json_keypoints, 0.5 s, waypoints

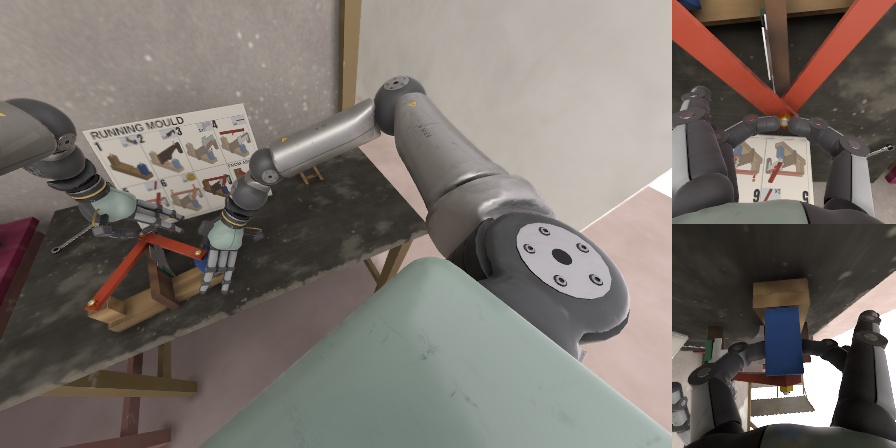R 539 33 68, 10 69 -71, -99 13 0, 31, tips 0 -25 129, 23 87 141, 0 23 130, -23 77 145. L 686 125 115, 1 0 -100, 28 96 0, 7, tips 0 14 129, 23 -86 141, 0 -12 130, -23 -88 140. Base. Camera 114 -48 585, 48 -39 -79, -63 -78 0
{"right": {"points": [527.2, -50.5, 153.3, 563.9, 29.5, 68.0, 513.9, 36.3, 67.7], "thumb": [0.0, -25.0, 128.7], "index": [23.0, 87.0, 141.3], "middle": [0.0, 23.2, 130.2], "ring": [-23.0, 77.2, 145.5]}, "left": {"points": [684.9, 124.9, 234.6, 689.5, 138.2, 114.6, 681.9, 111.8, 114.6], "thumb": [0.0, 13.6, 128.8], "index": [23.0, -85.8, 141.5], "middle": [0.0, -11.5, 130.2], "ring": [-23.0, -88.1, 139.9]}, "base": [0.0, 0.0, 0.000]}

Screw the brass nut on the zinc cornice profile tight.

{"right": {"points": [527.5, -50.5, 153.5, 557.0, 30.5, 68.0, 521.7, 35.3, 67.9], "thumb": [0.0, -17.6, 125.7], "index": [23.0, 89.6, 140.0], "middle": [0.0, 10.8, 125.2], "ring": [-23.0, 78.0, 145.0]}, "left": {"points": [685.8, 125.3, 232.9, 680.2, 142.5, 112.9, 693.9, 108.4, 113.0], "thumb": [0.0, 18.7, 128.7], "index": [23.0, -89.6, 138.9], "middle": [0.0, -16.7, 130.1], "ring": [-23.0, -91.9, 137.6]}, "base": [0.1, 0.0, 0.000]}
